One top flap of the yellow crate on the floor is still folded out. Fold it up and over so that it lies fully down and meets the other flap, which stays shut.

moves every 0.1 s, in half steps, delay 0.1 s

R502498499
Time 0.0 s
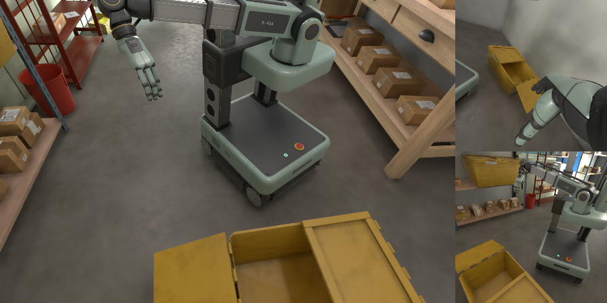C548 R447615418500600500562500421096t515488623i521606624m504606625r487607622e450569446

R502500499
R502508499e500510500
R502520499e500522500
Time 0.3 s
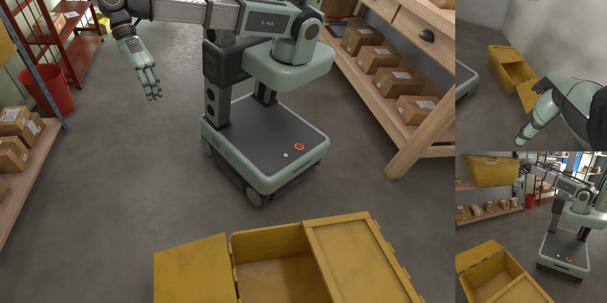C548 R447615418500600500562500421096t515488623i521606624m504606625r487607622e450569446

R500532500e498534501
R500542500e500544500
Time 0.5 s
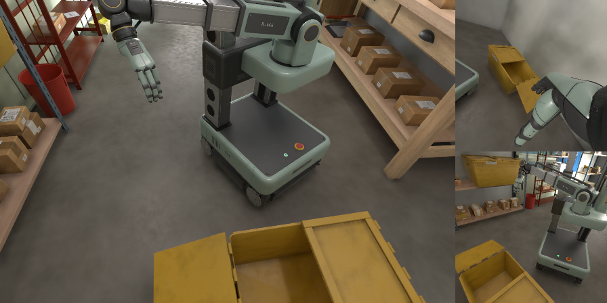C548 R447618418500600500562500421096t515488623i521606624m504606625r487607622e450572446

R500554500e500556500
R502566499e501566502
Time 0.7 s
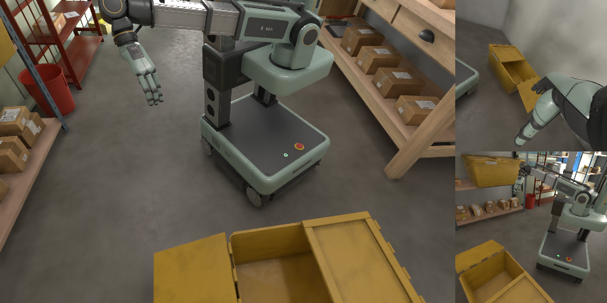C548 R447622418500600500562500421096t515488623i521606624m504606625r487607622e450576446

R502570499e501570502
R502568499e501568502
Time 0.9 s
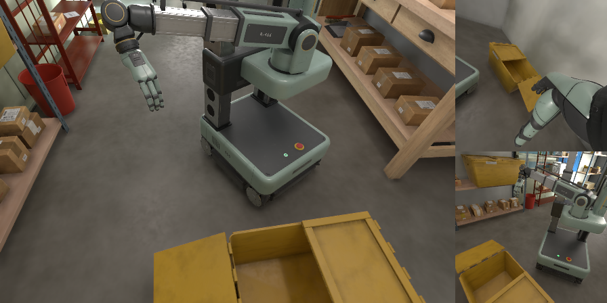C548 R447628418500600500562500421096t515488623i521606624m504606625r487607622e450582446

R503562500e503564500
R503558500e501560502
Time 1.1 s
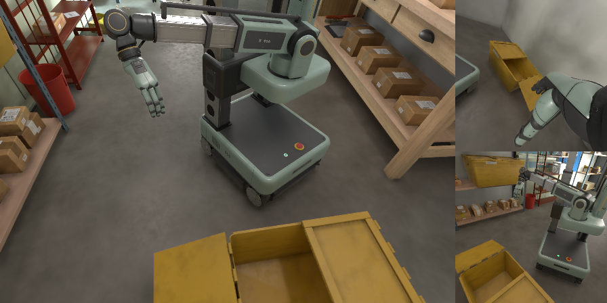C548 R447634418500600500562500421096t515488623i521606624m504606625r487607622e450587446

R503560500e501562502
R502560499e500562500
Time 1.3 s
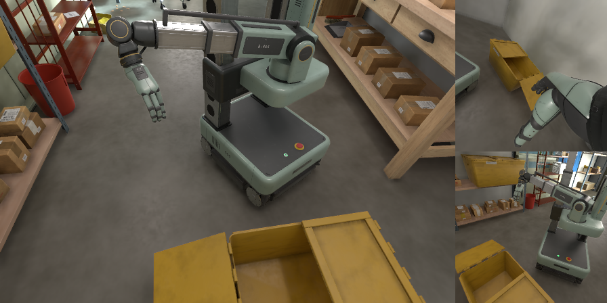C548 R447637418500600500562500421096t515488623i521606624m504606625r487607622e450589446

R500560500e500562500
R500558500e500560500
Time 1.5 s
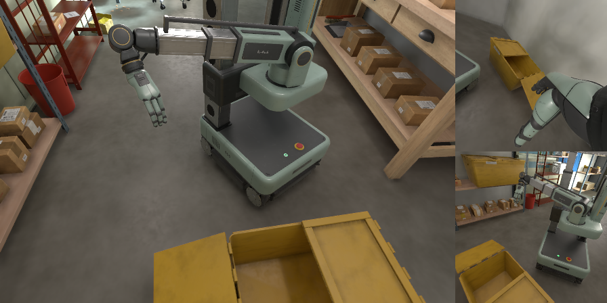C548 R447643418500600500562500421096t515488623i521606624m504606625r487607622e450594446

R500558500e500560500
R502558499e500560500
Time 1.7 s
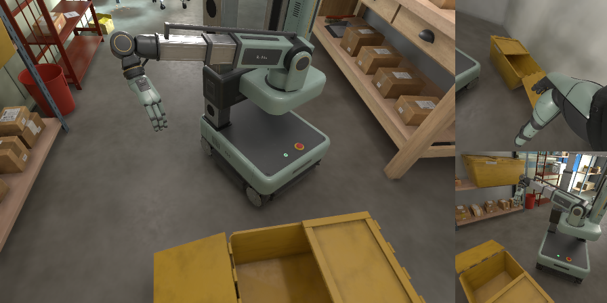C548 R447649418500600500562500421096t515488623i521606624m504606625r487607622e450602446

R502560499e500562500
R502558499e500560500
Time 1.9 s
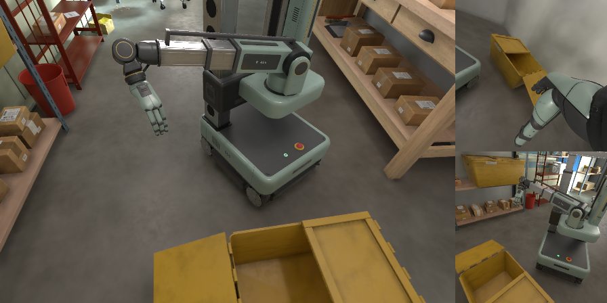C548 R447654418500600500562500421096t515488623i521606624m504606625r487607622e450607446

R502556499e500558500
R502554499e500556500
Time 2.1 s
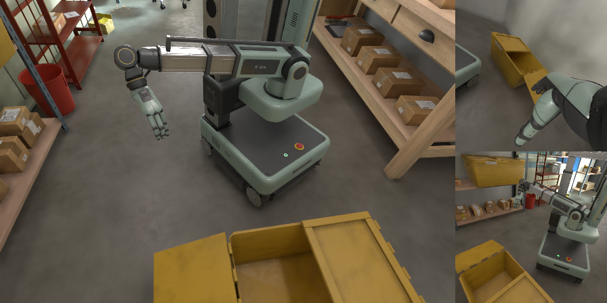C548 R447658418500600500562500421096t515488623i521606624m504606625r487607622e450612446

R502554499e500556500
R500554500e500556500
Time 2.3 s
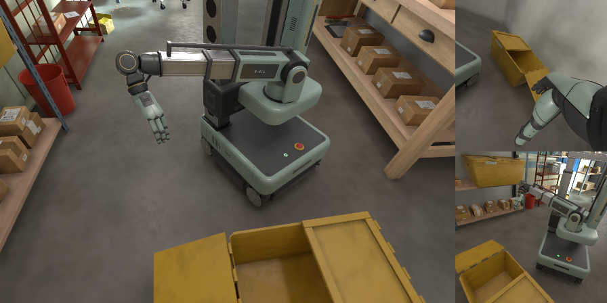C548 R447662418500600500562500421096t515488623i521606624m504606625r487607622e450614446

R500556500e500558500
R500552500e500556500
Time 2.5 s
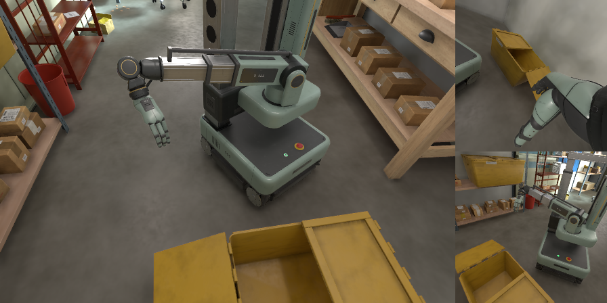C548 R447668418500600500562500421096t515488623i521606624m504606625r487607622e450621446

R502546499e500550500
R502536499
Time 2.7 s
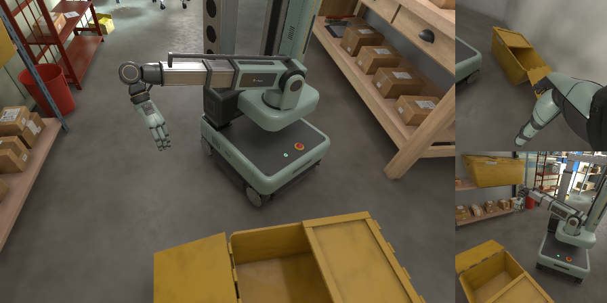C548 R447672418500600500562500421096t515488623i521606624m504606625r487607622e450625446

R502522499e500526500
R500510500
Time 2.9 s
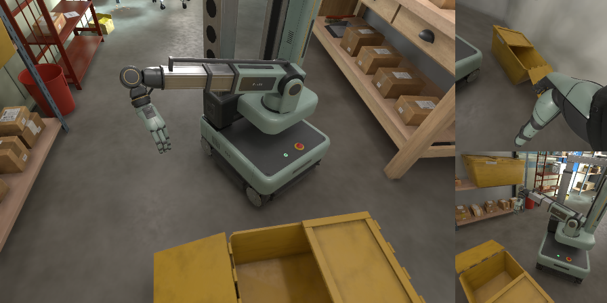C548 R447674418500600500562500421096t515488623i521606624m504606625r487607622e450627446

hold
hold
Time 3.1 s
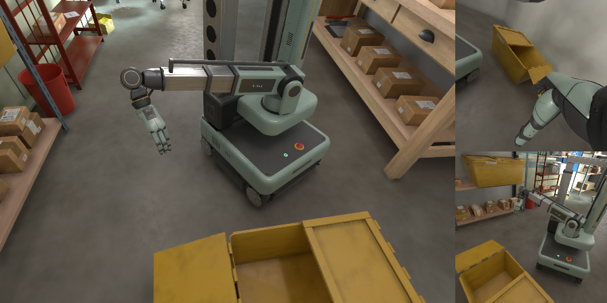C548 R447675418500600500562500421096t515488623i521606624m504606625r487607622e450628446

hold
R499504493498500501500t500501500i500499500m500499500r500499500
R496506485496500501500t500504501i500496501m500496500r500496500
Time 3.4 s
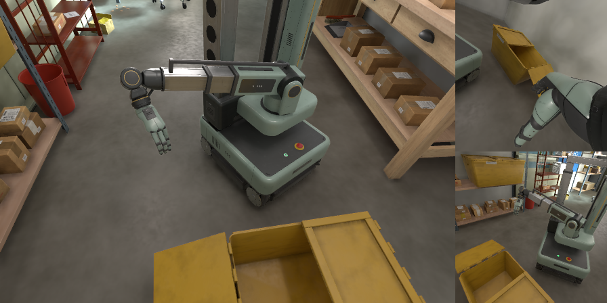C548 R447675418500600500562500421096t515488623i521605624m504606625r487606622e450628446

R491514472490500500500t500507501i500493501m500492500r500492500
R484524457484502499500t500510501i500491501m500490500r500490500
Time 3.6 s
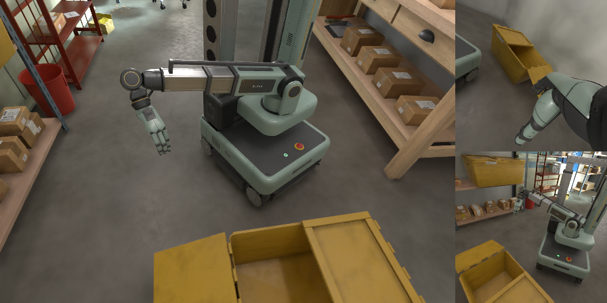C548 R446676416500600498562498421095t515492624i521601625m504602625r488602622e450629445

R477536437479502499500t500511500i500490500m500489500r500489500
R470548419473504498500t500511500i500490500m500489500r500489500
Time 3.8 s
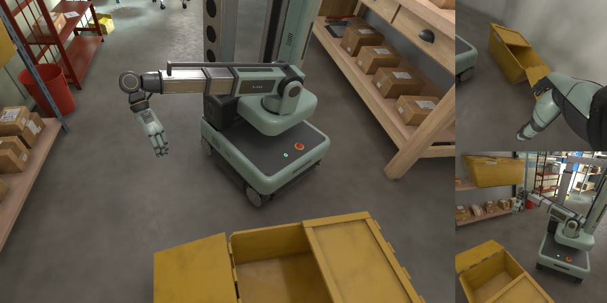C548 R445678411500600493561494421081t515499624i521595626m504595625r488595622e448633443

R465562406466506496500t500504500i500498500m500499500r500495500
R462574395462508494500t500518500i500490500m500494500r500495500
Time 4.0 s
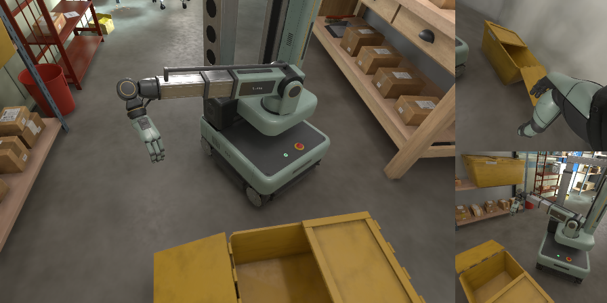C548 R442683404501599484560487421071t515504624i521590626m504590625r488590622e445638440

R461584391457512490500t500503500i500498500m500498500r500499500
R464592391457512487500t500506500i500498500r500498500
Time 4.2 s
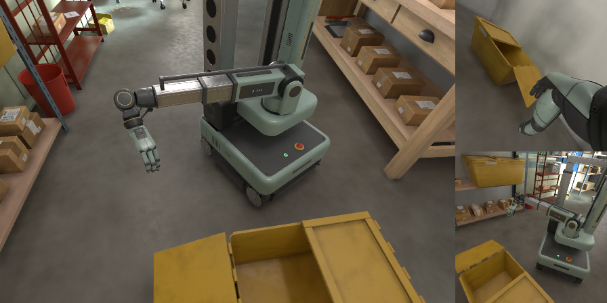C548 R439689395503596473558477422059t515513625i521585626m504588625r488588622e441647437

R472602395457512483500t500494500i500501500m500498500
R480610399457512477500
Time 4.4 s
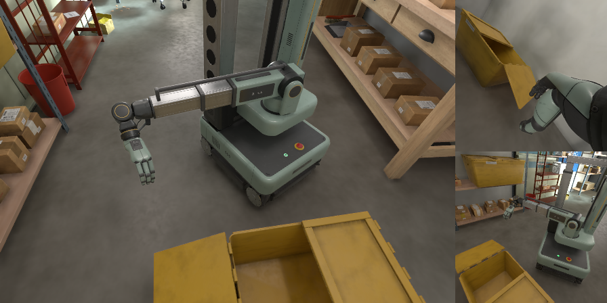C548 R436697386506592462554465423062t515511625i521587626m504588625r488588622e438658434

R495618405458508472500
R507622411460506468500
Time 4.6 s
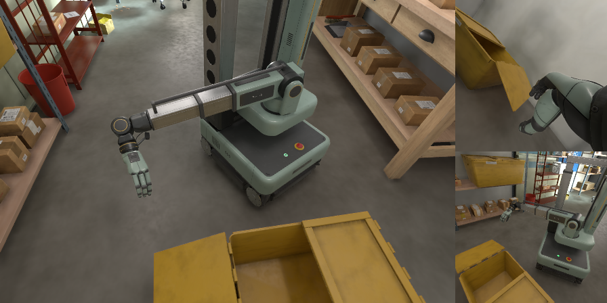C548 R435706377512587451549452427064t515507625i521587626m504587625r488588622e435671430

R526626416461500462500
R543624421460494458500
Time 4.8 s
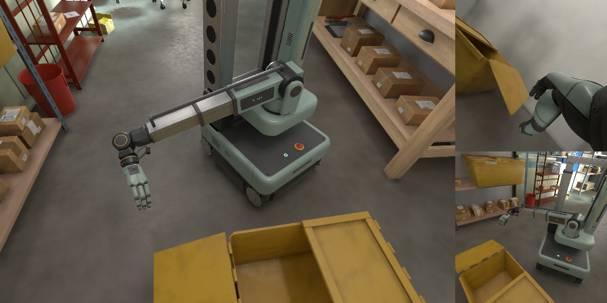C548 R437716370520579442543440433064t515507625i521586626m504586625r488587622e434686426

R559616426460488455500
R571606432457484455500
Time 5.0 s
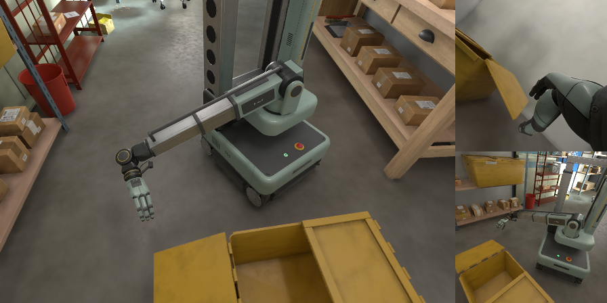C548 R442725363531569434536428441064t515507625i521586626m504586625r488587622e434702422

R575590437460484458500
R573576444461484462500
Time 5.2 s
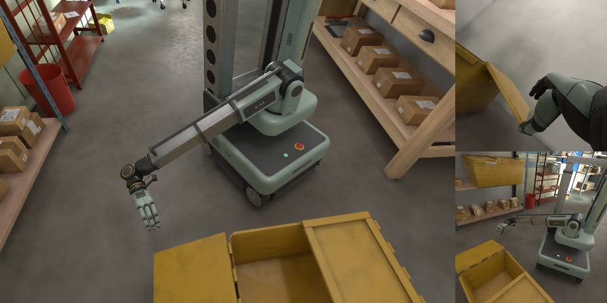C548 R447731359539559430531420449064t515507625i521586626m504586625r488587622e435710419

R563558451466486468500
R552542460472488474500
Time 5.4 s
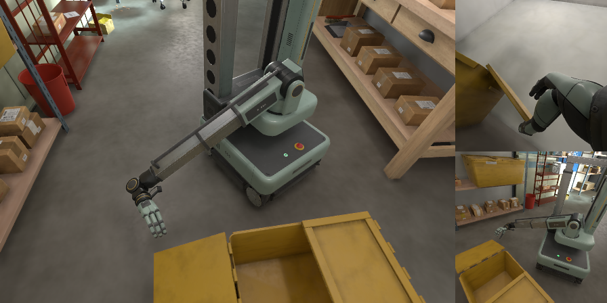C548 R454738353550544425522410462064t515507625i521586626m504586625r488587622e439729411

R538528468481492482500
R526518478486494488500
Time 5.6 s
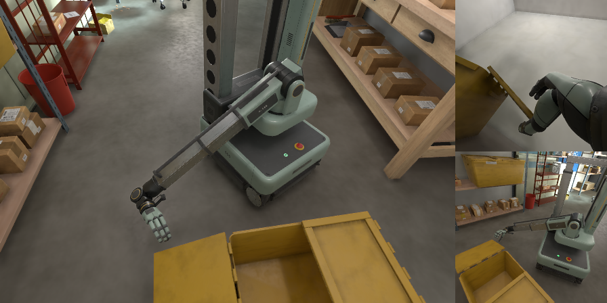C548 R458740350554536424518407469064t515507625i521586626m504586625r488587622e441736407

R516510488
hold
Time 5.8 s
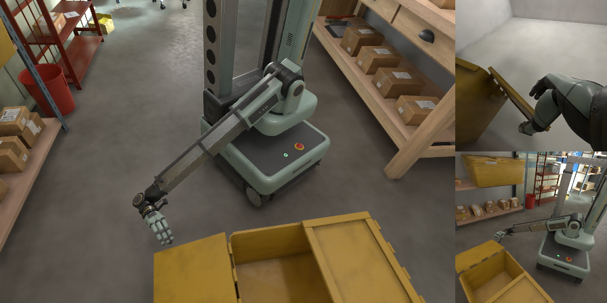C548 R459741349556532424516405472064t515507625i521586626m504586625r488587622e442739405

hold
hold
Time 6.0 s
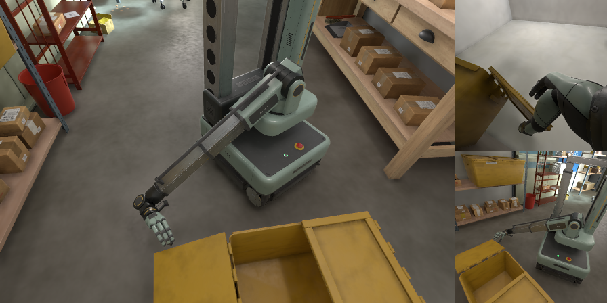C548 R460742349556531424516405473064t515507625i521586626m504586625r488587622e442739405

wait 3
R500496500
hold
hold
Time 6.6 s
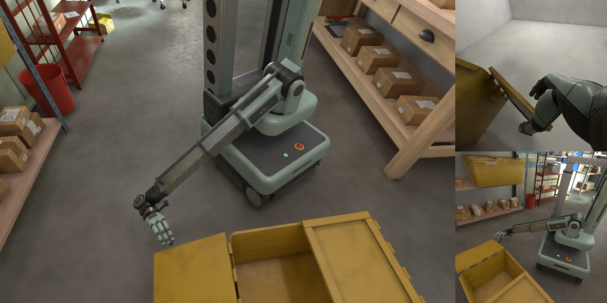C548 R460741349556531424516405472064t515507625i521586626m504586625r488587622e442739405

hold
R504496492t500501500i500499500m500498500r500498500
R508494484t500504500i500496500m500495500r500495500
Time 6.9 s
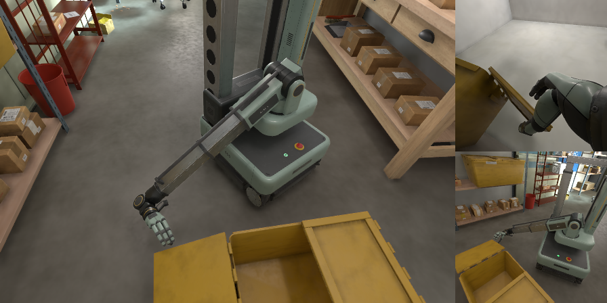C548 R460741349556531424516405472064t515507625i521586626m504586625r488587622e442739405

R514490469t500508500i500492500m500492500r500492500
R521490459500502500500t500510500i500490500m500490500r500490500
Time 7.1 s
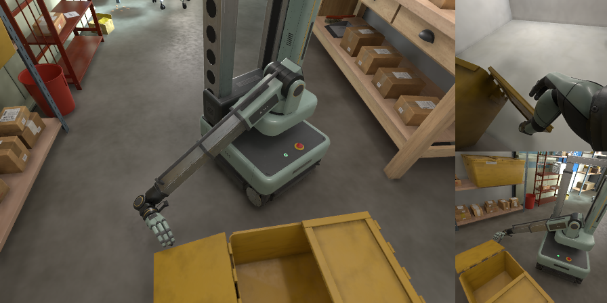C548 R461741347556531424516405472057t515510625i521583626m504582625r488583622e443739403

R525488450501502502500t500511500i500489500m500489500r500489500
R525486448500502503500t500510500i500489500m500489500r500489500
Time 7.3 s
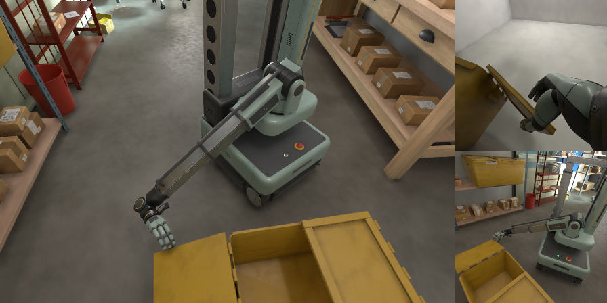C548 R462740343556532423515405472043t515517625i521576626m504575625r488576622e444738400

R517474454499500508500t500510500i500489500m500489500r500489500
R509460465498500514500t500510500i500489500m500490500r500489500
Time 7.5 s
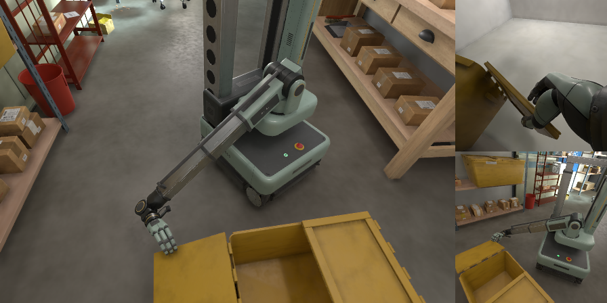C548 R464739339555532423517405472031t515523625i521569626m504568626r488569622e446736396

R498442478496498521500t500510500i500494500m500494500r500495500
R493426488495498526500t500502499i500499499m500500499r500495500
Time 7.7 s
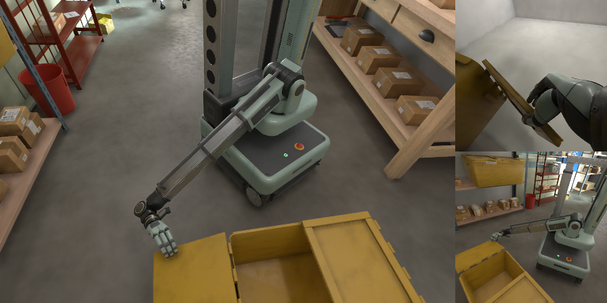C548 R464735337554535423522406473023t515525625i521563626m504563626r488563622e446732395

R494408492491498535500t500506498i500499499m500501499r500497500
R499392496492496542500t501508497i500497498m500500499
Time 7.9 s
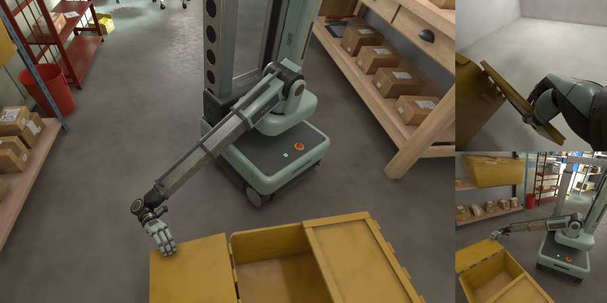C548 R463729336551538423530408475024t515525625i521563625m504564625r488562622e444724394

R510374500489496549500t501509498i500497499
R522360503487494555500t501508499i500497500m500498500r500498500
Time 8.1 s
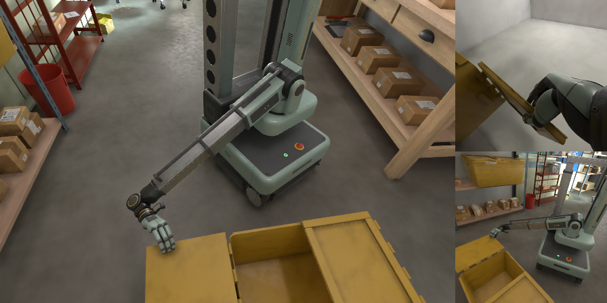C548 R463720336547542422541412478020t515528624i521561624m504563624r488560622e443713393

R538354506486494561500t501507499
R553354510488492563500i500498500
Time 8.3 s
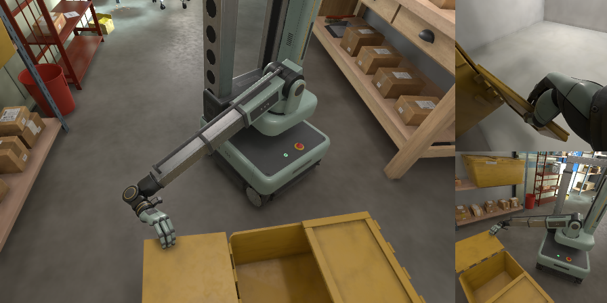C548 R465708336541546421555419481018t514528624i521560625m504562625r488559622e445699394

R571362513488490563500t501508498i500497499m500498500r500498500
R585370515488490563500
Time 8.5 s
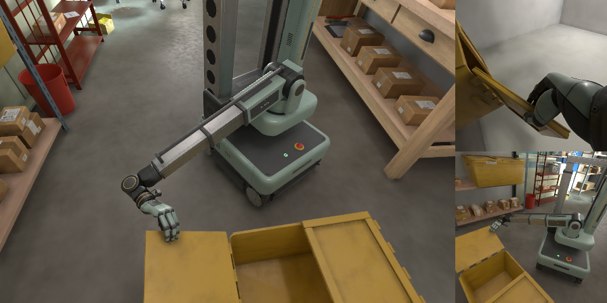C548 R469697337534550421569429485017t514529624i521560625m504562625r488559622e450684394

R600382519486488564500r500498500
R613392519487488565500m500499500
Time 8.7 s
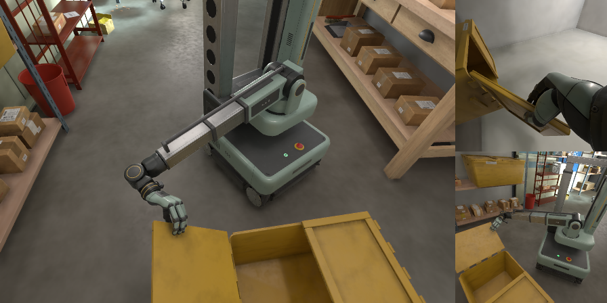C548 R477688338528553420581442490015t514530623i521559624m504560625r488557622e457671395

R624408523489486564500t502506499i500497499
R632422524490486566500
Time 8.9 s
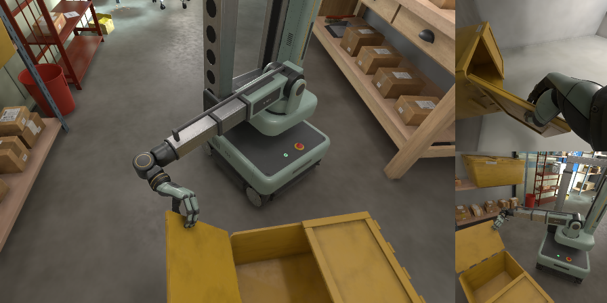C548 R483681339522555419589454493014t514530623i521559624m504560625r488557622e462665396

R639440526492484565500t502506499r500498499
R645456527493484566500t502507499m500499500
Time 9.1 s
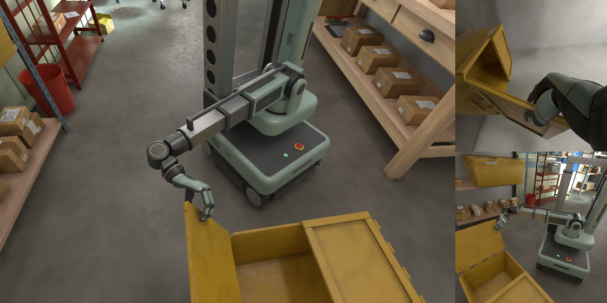C548 R494675341515556418596471498014t514530623i521559624m504560625r488557622e473654398

R649474526496484566500
R649490526497484568500
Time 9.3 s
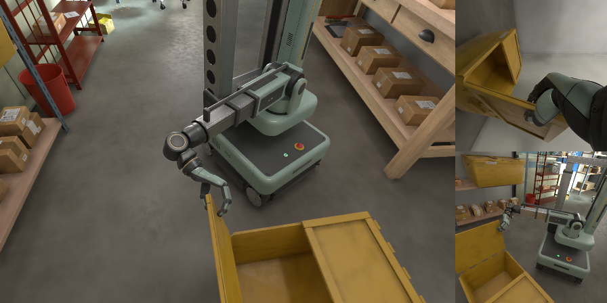C548 R508671344506557418600494504013t514531624i521558624m504559625r487558622e493643402

R649510526499484567500
R646526526501484567500
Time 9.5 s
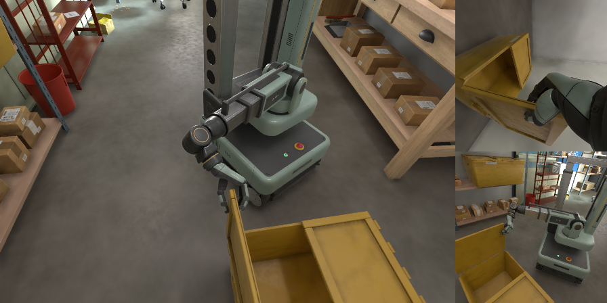C548 R520672346499557418599513508013t514531624i521558624m504559625r487558622e508639404

R644544526503484566500
R636558526504484568500i500498500
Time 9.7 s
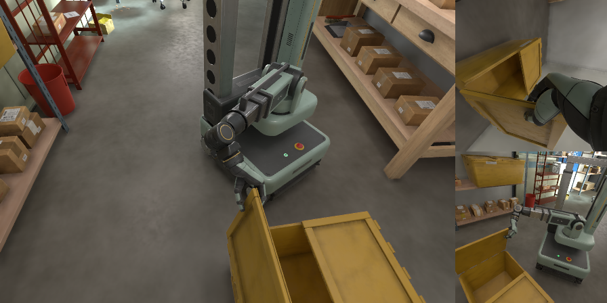C548 R531675349492556418594532512012t514531624i521558624m504559625r487558622e523638406

R627574523507484568500
R617588521508486569500
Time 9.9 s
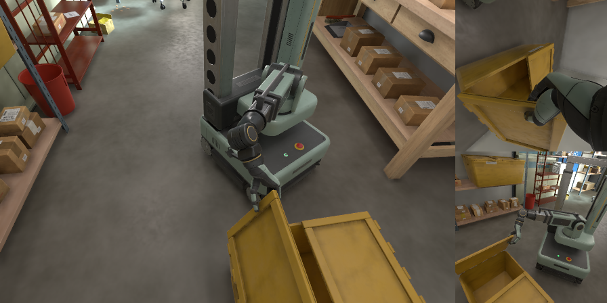C548 R542680351484555418585549517012t514532624i521558624m504559625r487559622e537639408

R603596519510488565500
R589598517510490563500
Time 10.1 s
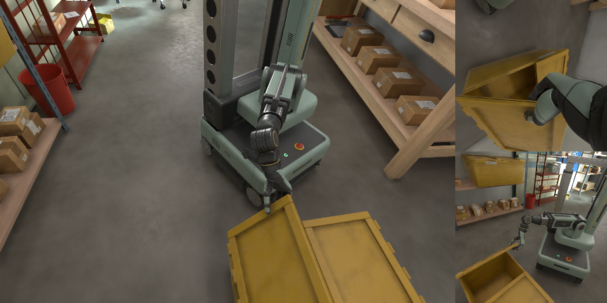C548 R551688352477554419574564521012t514532624i521558625m504560625r487559622e550643410

R571596513511492557500i499497499r501495498
R557592512512494551500t502505499
